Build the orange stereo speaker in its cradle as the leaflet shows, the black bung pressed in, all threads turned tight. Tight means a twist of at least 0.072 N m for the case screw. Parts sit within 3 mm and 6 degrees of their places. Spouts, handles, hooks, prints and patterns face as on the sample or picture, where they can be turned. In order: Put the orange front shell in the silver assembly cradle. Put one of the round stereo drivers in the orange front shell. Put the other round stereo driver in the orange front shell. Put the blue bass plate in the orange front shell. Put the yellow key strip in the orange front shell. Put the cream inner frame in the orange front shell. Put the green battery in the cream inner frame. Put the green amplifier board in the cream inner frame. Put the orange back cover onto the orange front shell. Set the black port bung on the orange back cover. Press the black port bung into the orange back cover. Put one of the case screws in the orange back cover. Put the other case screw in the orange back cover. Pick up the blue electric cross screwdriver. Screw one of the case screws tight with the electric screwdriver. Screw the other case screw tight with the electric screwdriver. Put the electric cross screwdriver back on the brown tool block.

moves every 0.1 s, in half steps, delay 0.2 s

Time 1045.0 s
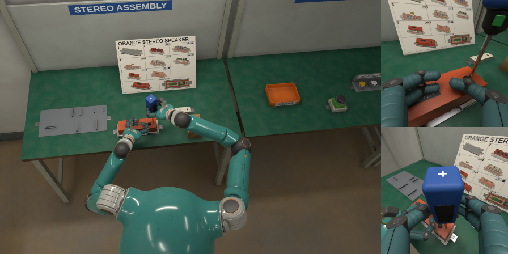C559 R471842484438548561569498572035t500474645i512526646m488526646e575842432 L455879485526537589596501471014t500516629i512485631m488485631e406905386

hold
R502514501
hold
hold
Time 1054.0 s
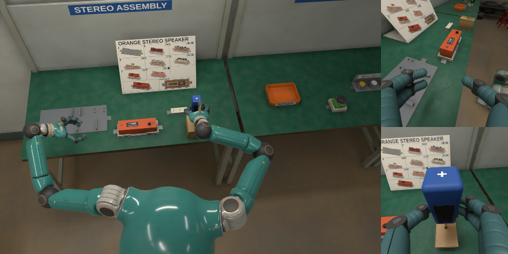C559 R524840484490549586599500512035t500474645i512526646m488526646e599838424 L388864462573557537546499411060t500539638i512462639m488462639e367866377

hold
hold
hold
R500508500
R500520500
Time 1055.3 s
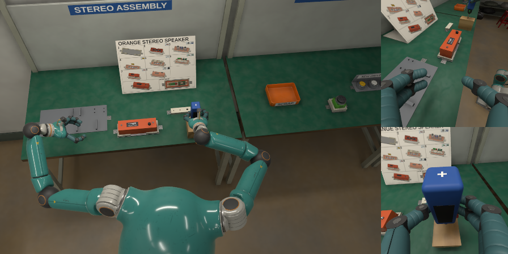C559 R524854484490549586599500512035t500474645i512526646m488526646e598852421 L388864462573557537546499411060t500539638i512462639m488462639e367866378

Rt500510497i500491498m500491498
Rt500499500i500501500m500501500
R500502500497500500500t500498500i500502500m500502500 L500500500
Rt500498500i500503500m500503500
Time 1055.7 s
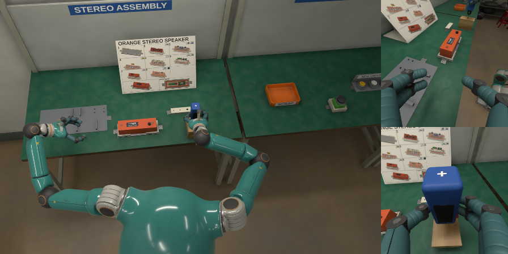C559 R524855484490549587599500512036t500473645i512526646m488526646e598854421 L388864461573557537546499411060t500539638i512462639m488462639e367866378

Rt500497500i500504500m500504500
Rt500489500i500511500m500511500
Rt500490500i500509500m500509500
hold
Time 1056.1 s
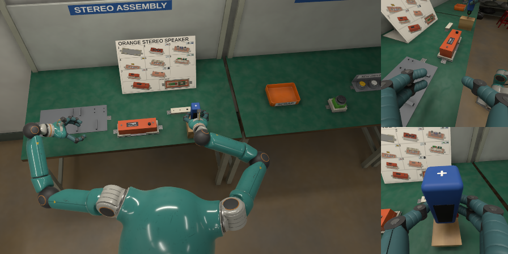C559 R524855484490550586599500512043t500470645i512530646m488529646e598854421 L388864461573557537546499411060t500539638i512462639m488462639e367866377

hold
hold
hold
R501498493t500492500i500509500m500509500
R501494486t500491500i500510500m500510500
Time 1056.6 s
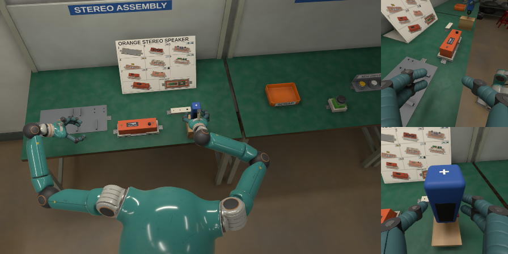C559 R524855484490550586599500512061t500460645i512538646m488538646e598854421 L388864461573557537546499411060t500539638i512462639m488462639e367866377

R502486478
R504480470m500504500
R504478464
R503476461
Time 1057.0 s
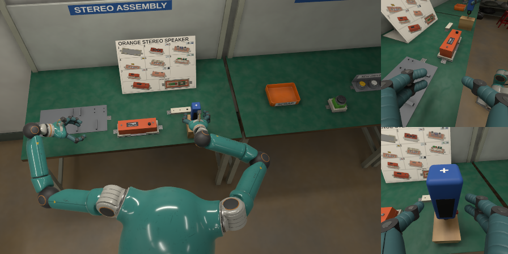C559 R524854481490550586599500512077t500452645i512547646m488547646e598854421 L388864461573557537546499411060t500539638i512462639m488462639e367866377

R505468460e503478505
R504460457e502472507
R504454454e497470510
R503454456e493470512
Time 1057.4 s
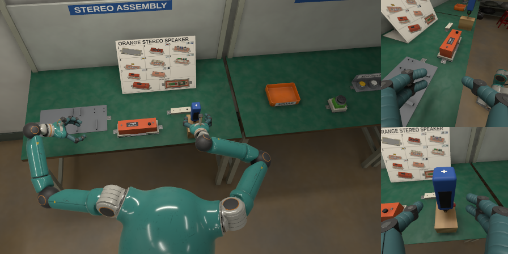C559 R525848473489550586599501512079t500451645i512548646m488548646e599851421 L388864461573557537546499411060t500539638i512462639m488462639e367866378

R504466467500500500500
R502478478
R500490490
hold
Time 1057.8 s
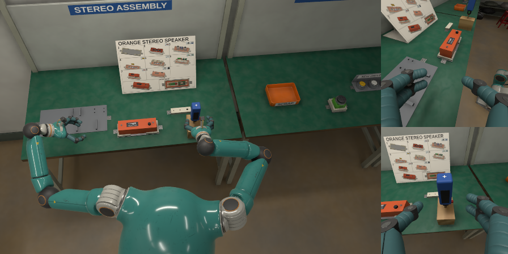C559 R526839464489549586599500512079t500451645i512548646m488548646e598845423 L388864461573557537546499411060t500539638i512462639m488462639e367866378

hold
hold
hold
hold
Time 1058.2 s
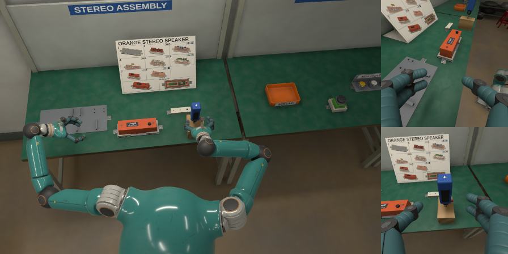C559 R526838463489550586599500512079t500451645i512548646m488548646e597845423 L388864461573557537546499411060t500539638i512462639m488462639e367866378

hold
hold
hold
hold
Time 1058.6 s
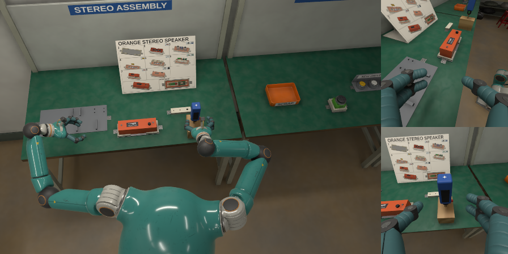C559 R526838463489550586599500512079t500451645i512548646m488548646e597845423 L388864461573557537546499411060t500539638i512462639m488462639e367866378

hold
hold
hold
hold
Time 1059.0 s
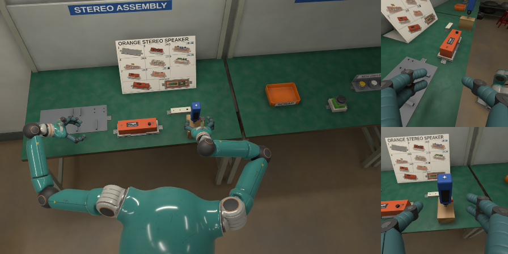C559 R526838463489550586599500512079t500451645i512548646m488548646e597845423 L388864461573557537546499411060t500539638i512462639m488462639e367866378

done
